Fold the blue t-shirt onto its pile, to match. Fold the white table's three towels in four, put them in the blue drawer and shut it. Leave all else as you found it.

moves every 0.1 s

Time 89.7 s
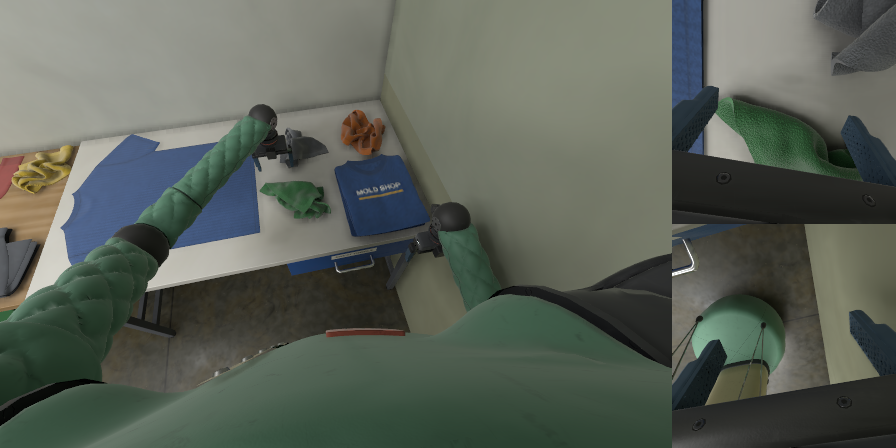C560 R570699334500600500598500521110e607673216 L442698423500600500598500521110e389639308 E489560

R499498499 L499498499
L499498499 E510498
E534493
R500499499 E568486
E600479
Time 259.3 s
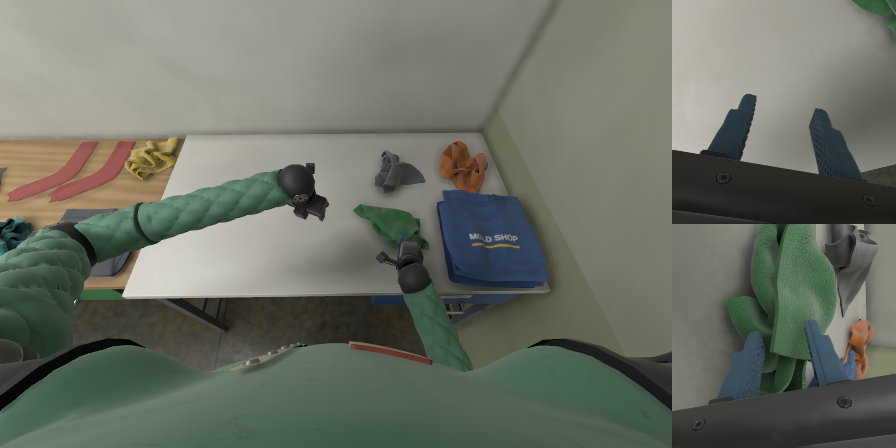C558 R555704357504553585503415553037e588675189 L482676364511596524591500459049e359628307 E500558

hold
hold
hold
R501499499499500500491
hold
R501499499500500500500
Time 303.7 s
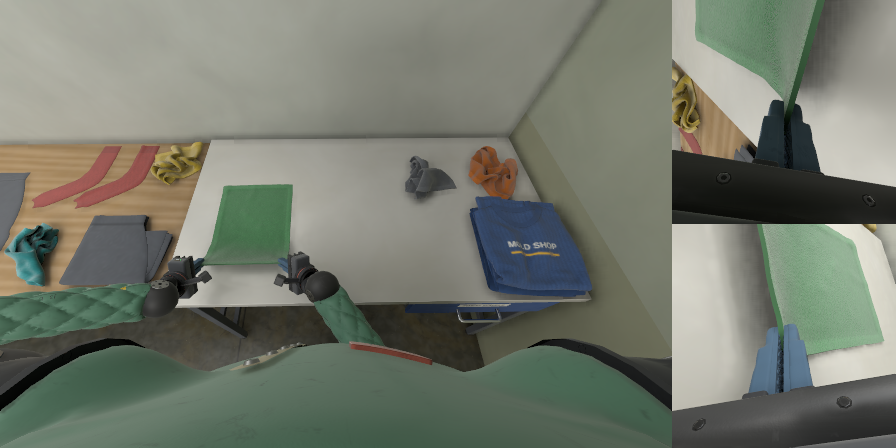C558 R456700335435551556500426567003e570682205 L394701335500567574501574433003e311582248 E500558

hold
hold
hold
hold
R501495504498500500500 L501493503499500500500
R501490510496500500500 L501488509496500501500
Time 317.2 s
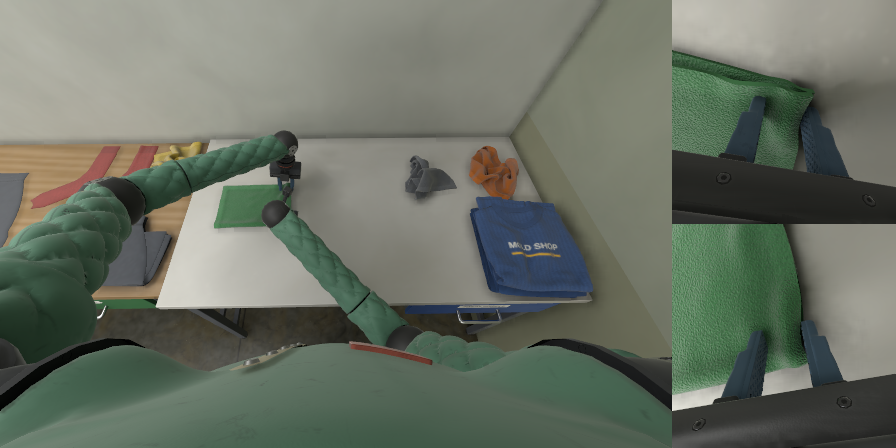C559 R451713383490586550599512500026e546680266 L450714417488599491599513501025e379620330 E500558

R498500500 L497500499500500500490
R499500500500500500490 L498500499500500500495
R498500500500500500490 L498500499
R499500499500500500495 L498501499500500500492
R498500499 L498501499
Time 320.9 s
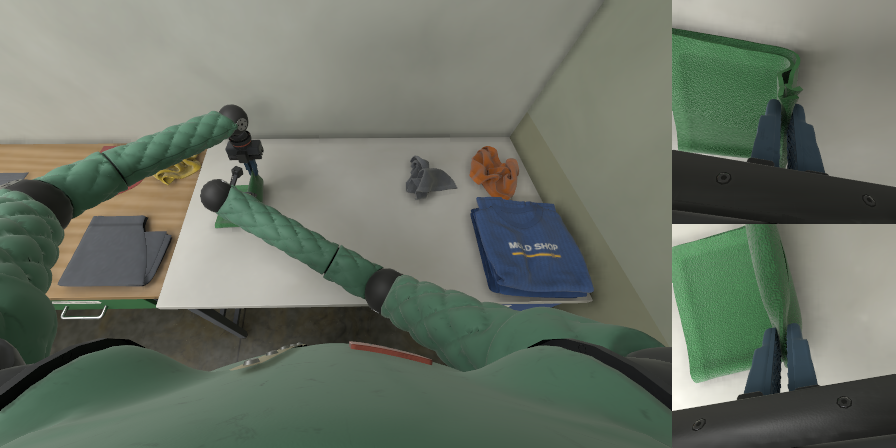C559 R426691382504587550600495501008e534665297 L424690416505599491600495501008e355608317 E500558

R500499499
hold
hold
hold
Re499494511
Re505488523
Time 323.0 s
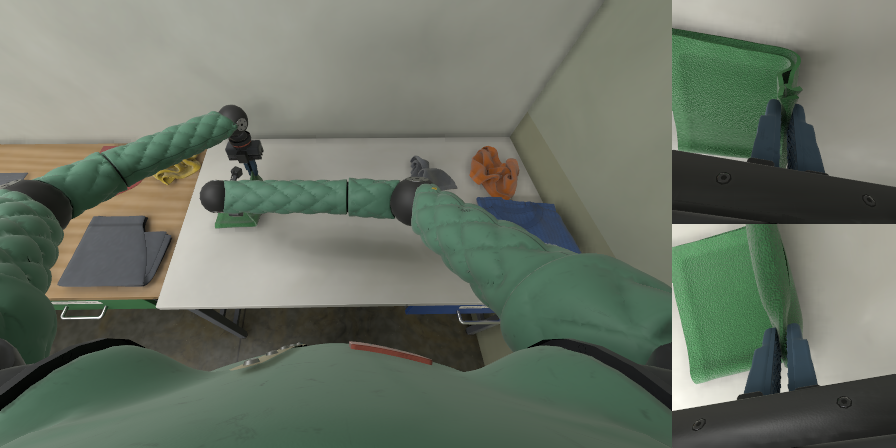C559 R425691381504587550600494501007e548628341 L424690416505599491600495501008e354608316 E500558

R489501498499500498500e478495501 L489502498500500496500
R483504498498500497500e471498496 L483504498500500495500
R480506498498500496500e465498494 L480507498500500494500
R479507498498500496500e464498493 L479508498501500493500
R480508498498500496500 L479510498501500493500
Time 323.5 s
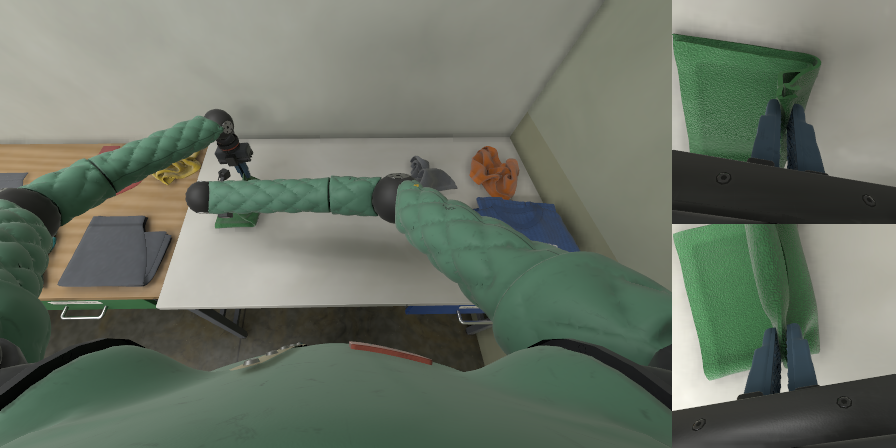C559 R416694381509588547599489501007e536627340 L416694415515599491599485501008e350608311 E500558

R481509498498501496500 L480510497500500493500
R482510497498501496500 L482510498500500493500
R482511497498500496500 L482512497500500493500
R483512497499500497500 L483513498501500493500
R483513498499500497500 L482514498501500493500
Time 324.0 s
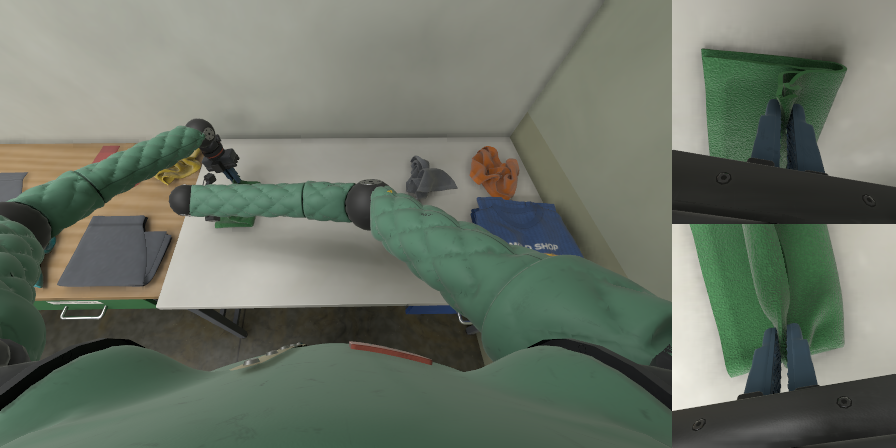C559 R406701380516588544598482501007e521627334 L405701415527596491596473501008e347611305 E500558

R485513498499500497500e465496487 L484514497500500494500
R489510498499500498500e470492492 L489509498500500495500
R494507498e477492494 L493507499500500497500
R499502499
R500499498500500500500
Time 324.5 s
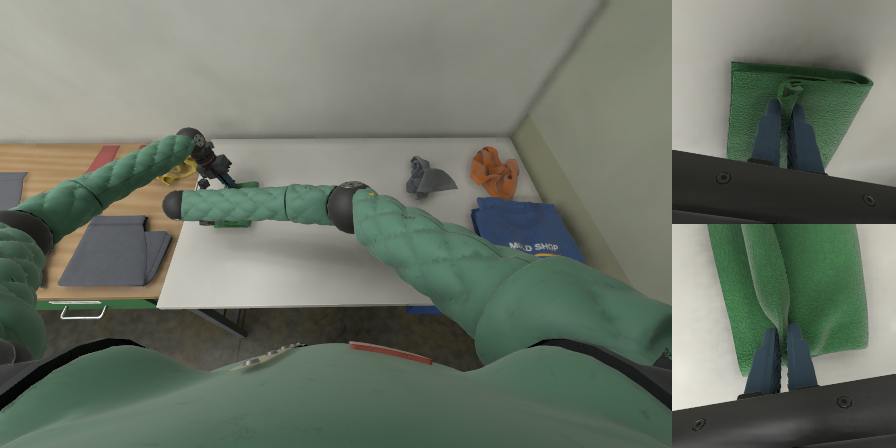C559 R402706380519589543598479501007e512625332 L400707414534594491594466500008e348614303 E500558

R501498499
hold
R501498499
R501498498500500500509 L500498499500500500509
hold
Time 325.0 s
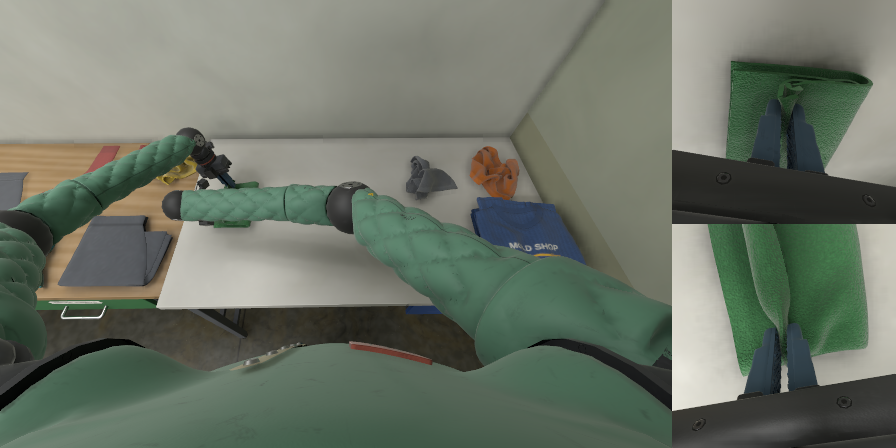C559 R401706380519589542598479501010e512625332 L400707414534594491594466500015e347614303 E500558

hold
L502498499
R501498499500500500513 L502498498500500500513
hold
R501498499 L500498499
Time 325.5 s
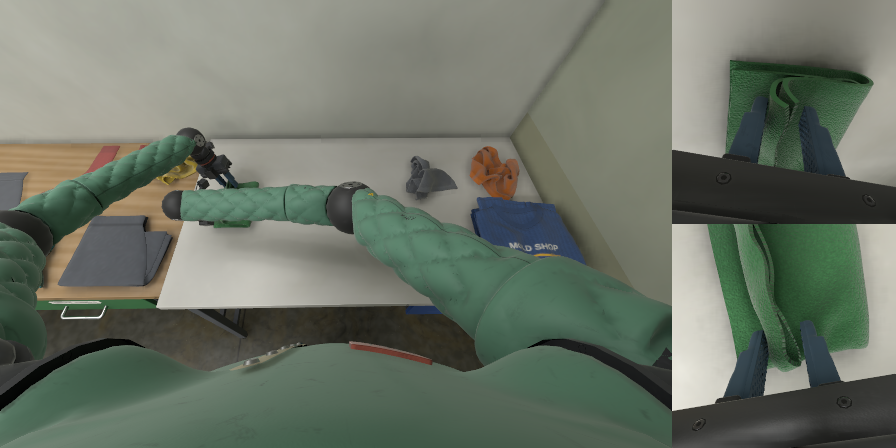C559 R401706380519589542598479501029e512625332 L400707414534594491594466500030e347614303 E500558

hold
hold
hold
R500498499500500501500
R496498499500500504500 L496498499500500501500
R491498499500500507500 L491498499500499503500
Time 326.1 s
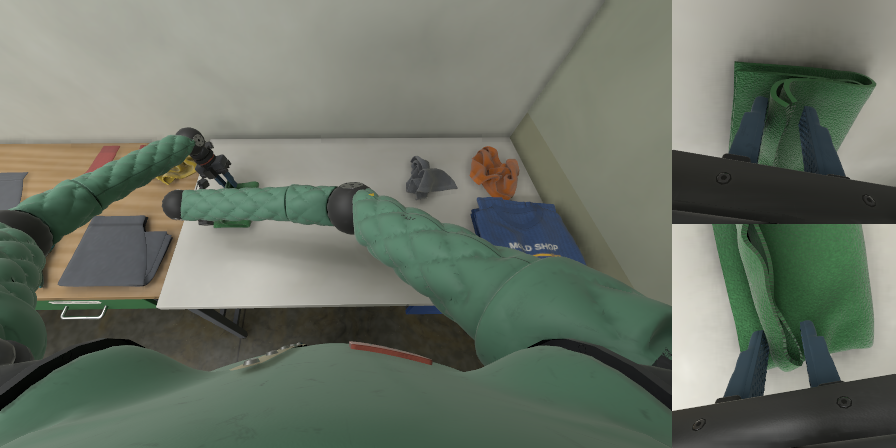C559 R400706380516589542598483501029e512625332 L398707414533594491594467501030e347614303 E500558

R486497499500500512500 L485497499500499506500
R481495499500500516500 L481495499501500508500
R481490499500500516500 L479490499501500508500
R483485498501500515503e503502501 L480485498500500508503e498490506
R489480498501499513500 L485480499500500507500e498488508
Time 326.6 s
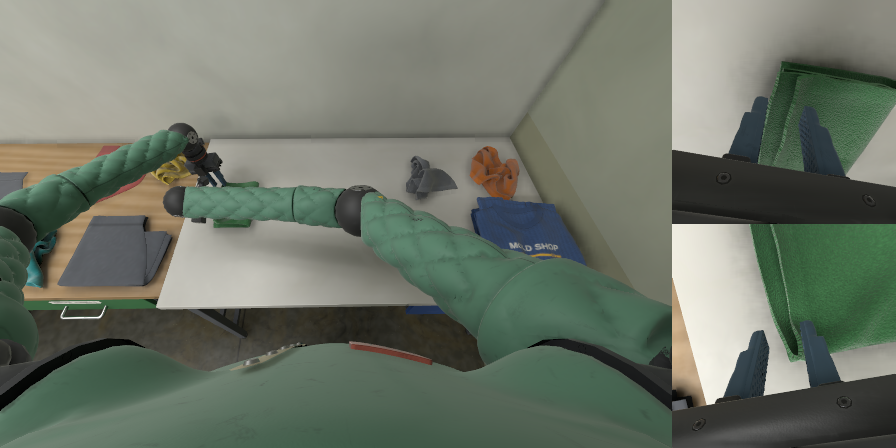C559 R390702380493590542600508500029e517628332 L388703414520598492598480501030e344609302 E500558

R495476498500499510505 L492475500500500507505
R504475497500500507500 L499474500500500506500
R510476495500500505500 L502475500500500506500
R515479494500500503500 L504477500500500505500
R517481493500500502503 L507479501499500504503
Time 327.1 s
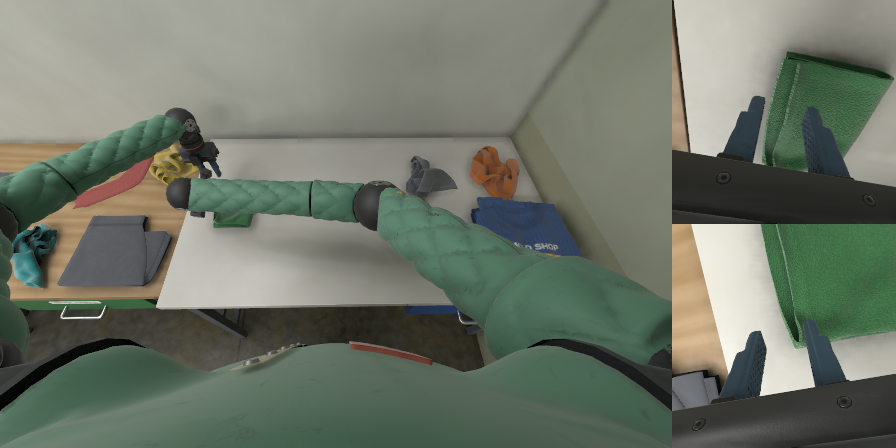C559 R394691378483589542598518501037e527628336 L388691415510599492599490501038e341602303 E500558

R519483493500500502500e517498507 L508481501500500504500
R520484493500500502500 L510483501500500503500
R518488495 L509487500500500502500
R513491496 L508490500500500502500
R507495498
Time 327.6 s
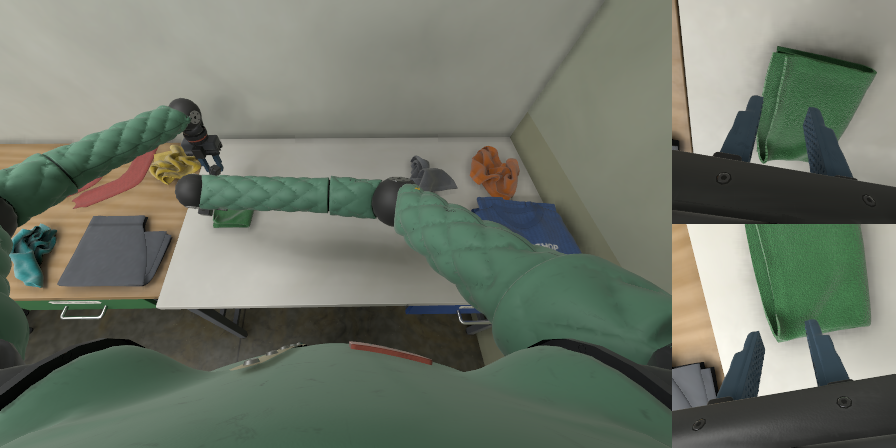C559 R401685376481589542598521501037e537629339 L391685415505600492600495501038e341600305 E500558

L502497499
R501499499
hold
R503498499
R512497499
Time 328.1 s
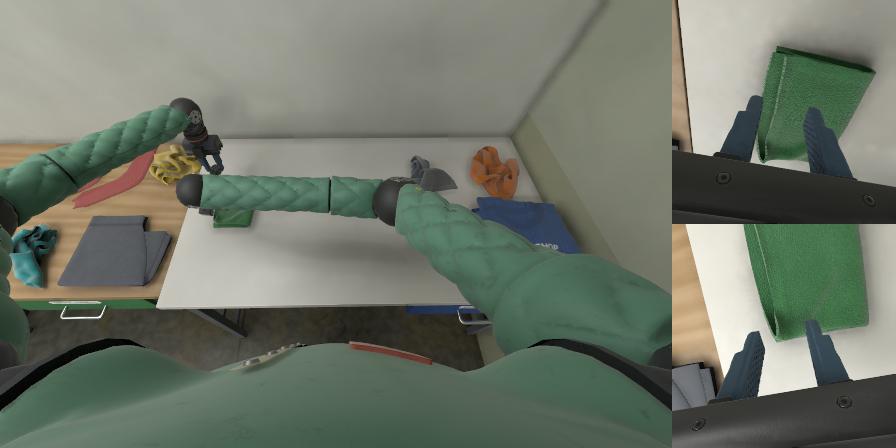C559 R402685376481589542598520501037e539629339 L392685415506599492600495501038e341600305 E500558

R522495499
R534493499500500499500e526498506
R544491499500499498500e534496508
R548491499500499498500e538496507
R549493498500499498500e539497504
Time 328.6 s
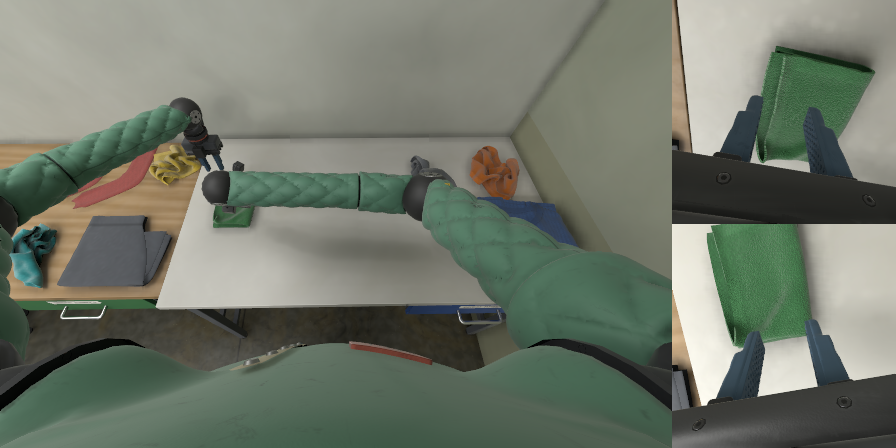C559 R422681376483589542598518502037e556628342 L391685415505599492600495501038e341600305 E500558

R549493498500500498500e539496503
R548493499500500498500e538495502
R548493499500499497500e538495501
R548493499e538494500
R549493499500500498500e539493499
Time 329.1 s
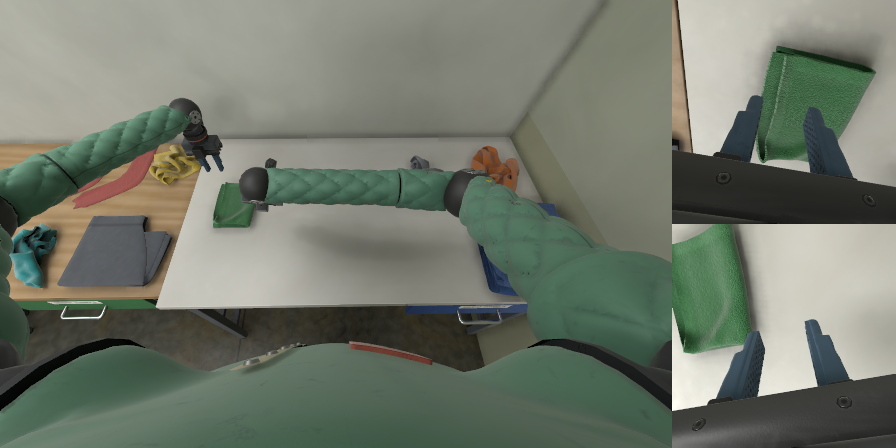C559 R447678376486590542599515503037e579626343 L391685415506599492600495501038e340600305 E500558

R550494499500500498500e540492498
R549495499500499497500e539492496
R549496499e539492494
R549496499500500498500e539491493
R549497498500500498503e539490492
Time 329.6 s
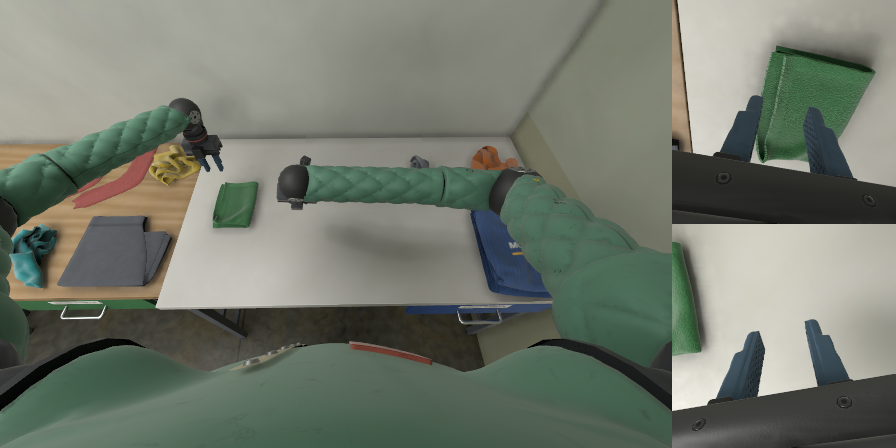C559 R472677376489590542599511504037e602621340 L391685415505599492600495501038e340600305 E500558

R550497499500499498500e539489490
R550498500500499498500e540489488
R550498500500500498500e538489487
R550499500500501498500e538489486
R550499501e538488484
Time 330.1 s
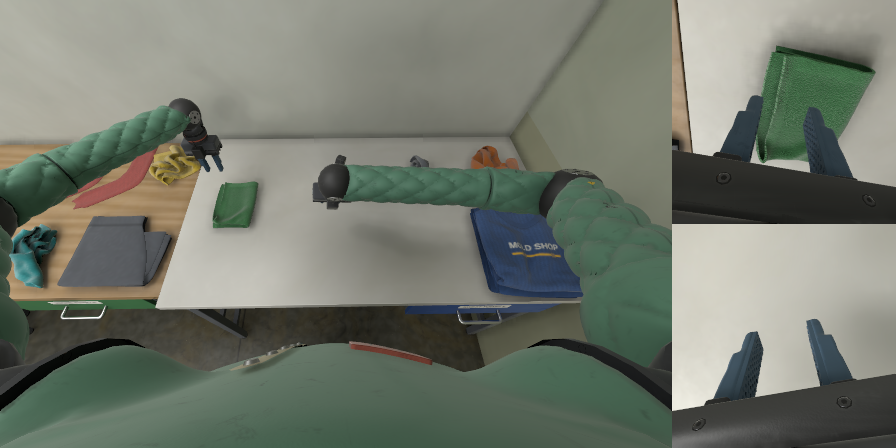C559 R498676377492590542600507504040e624615333 L390685415505599492600495501038e340600305 E500558

R549499501e537487483
R549499502500501499500e536486482
R550500503e534486481
R549500504500500499500e532485481
R549500505500500499500e532485480
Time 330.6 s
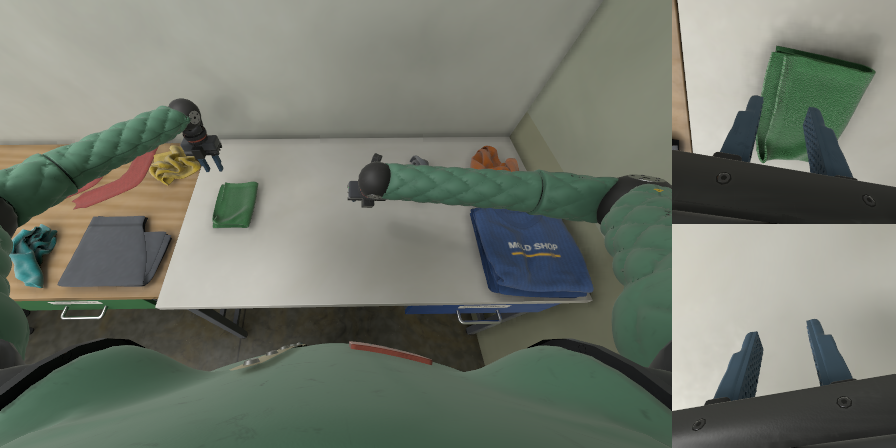C559 R523677379493590542600506503040e645608322 L390685416505599492600495501038e339600305 E500558

R549499505500501499500e530483481
R548500505500501499500
R548500506500500498500
R549501507
R549501507500501499500e524483480
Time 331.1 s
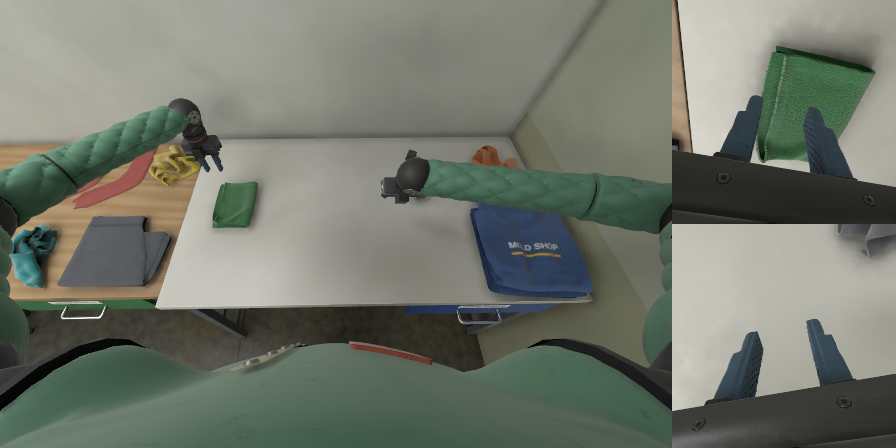C559 R548677383496591542600504503040e661599310 L390685416505599492600495501038e339600305 E500558

R548501507
R548501508500501499500
R548502508
R549502508500500499500e516485483
R547502508500500499500
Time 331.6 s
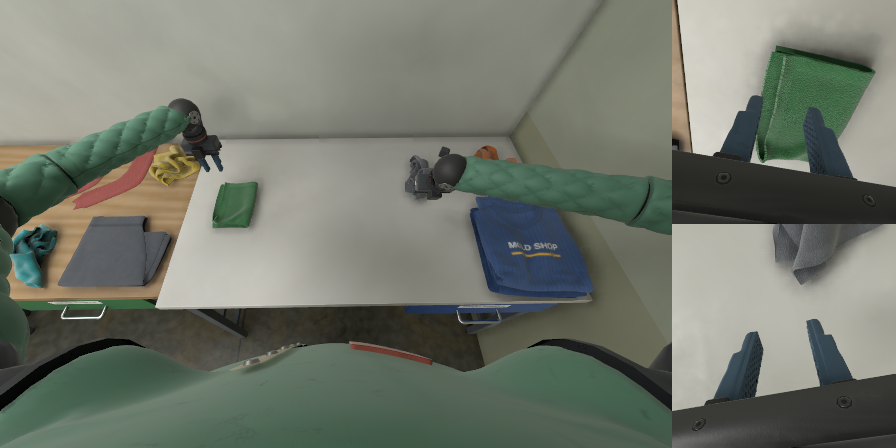C559 R573679388497591542600502502040e673590298 L390685416505599492600495501038e339600306 E500558

R548502509
R546503508500501499500
R538502507
R527501505
R514500502500500499500
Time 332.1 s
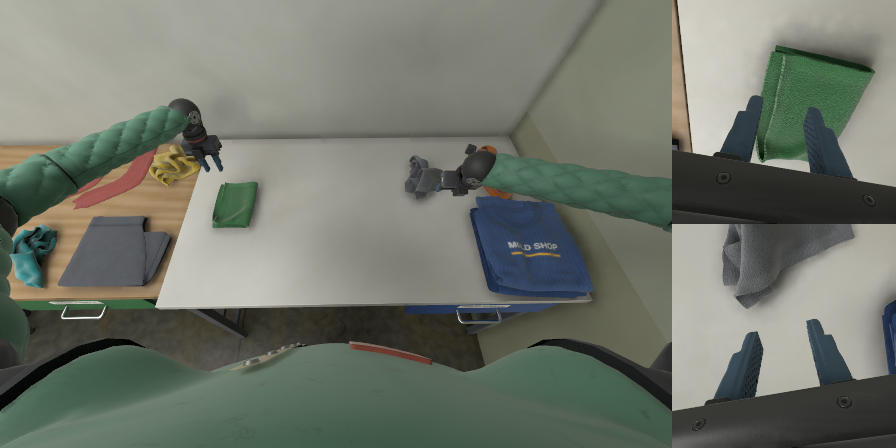C559 R592680392499591542600501501040e679584289 L389685416505600492600495501038e339600306 E500558

hold
hold
hold
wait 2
R499498499
hold
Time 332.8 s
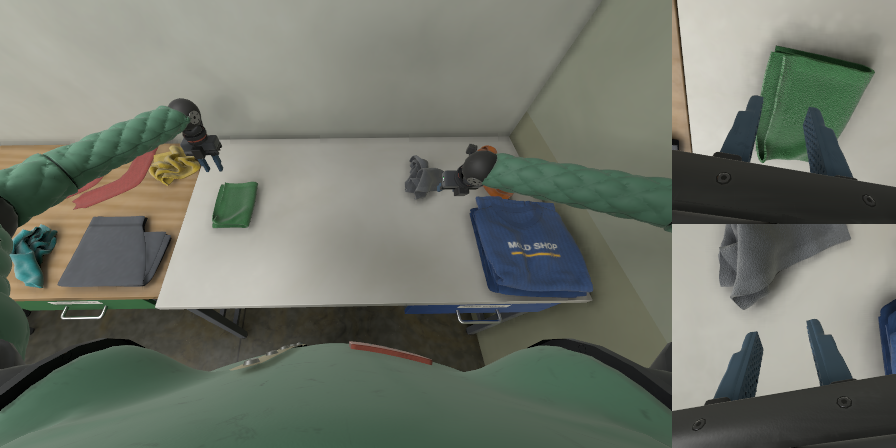C559 R592680392499591542600500501040e679584289 L390685416505600492600495501038e339600306 E500558

hold
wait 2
Re496511501
Re496519496
Re495523494
Re495523494
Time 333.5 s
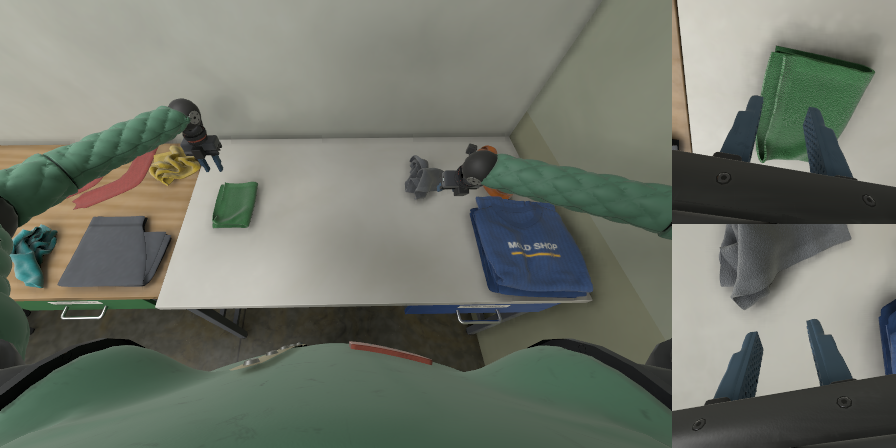C559 R592680392499591542600500501040e679590286 L390685416505599492600495501038e339600306 E500558

Re494523495
Re494524494
Re493524494
Re492524494
Re492525493
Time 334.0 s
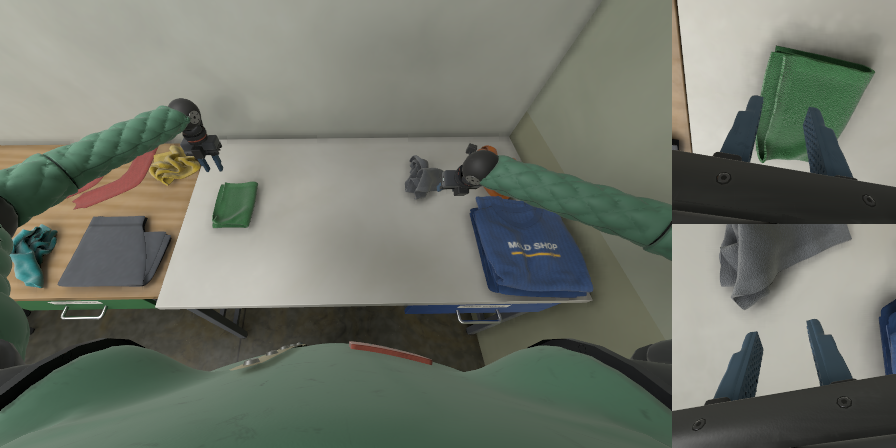C559 R592680392499591542600500501040e678600280 L390685416505599492600495501038e339600306 E500558

Re491526493
Re490527493
Re489527493
Re488528493
R499499499e487528493
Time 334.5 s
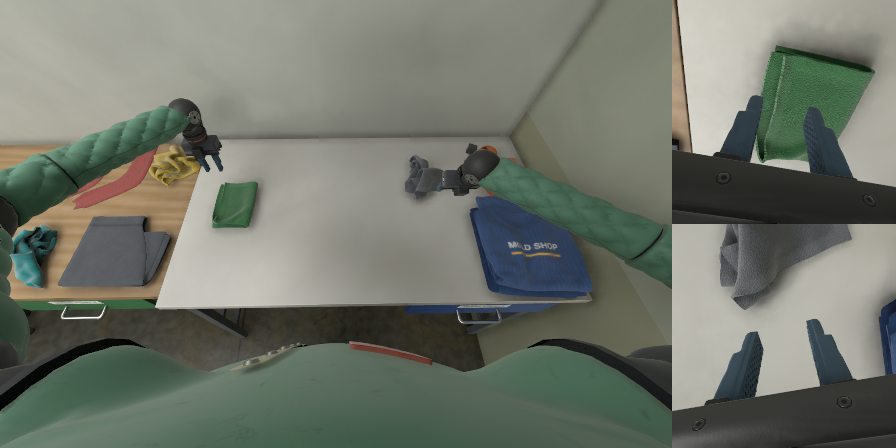C559 R592680392499591542600501501040e674612274 L390685416505599492600495501038e339600306 E500558

Re486529492
Re484531492
Re482532492
Re481531492
Re479532492
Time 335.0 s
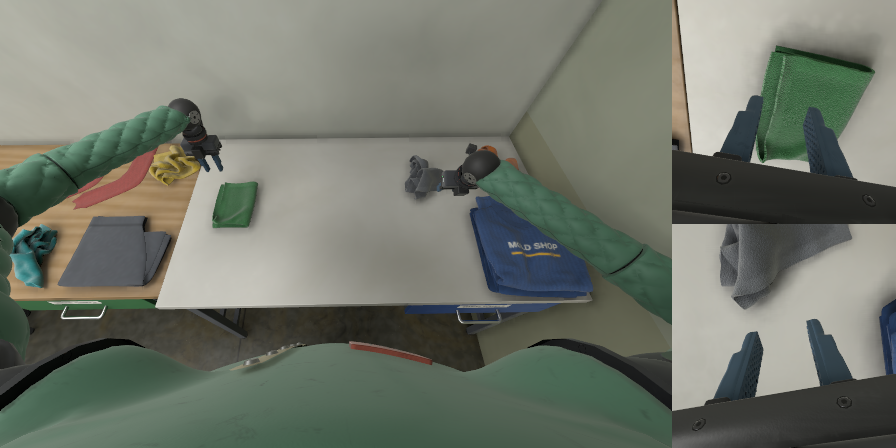C559 R592680393499591542600501501040e668625267 L390685416505599492600495501038e339600306 E500558

Re477533492
Re475534492
Re474533493
Re472533493
Re470532494
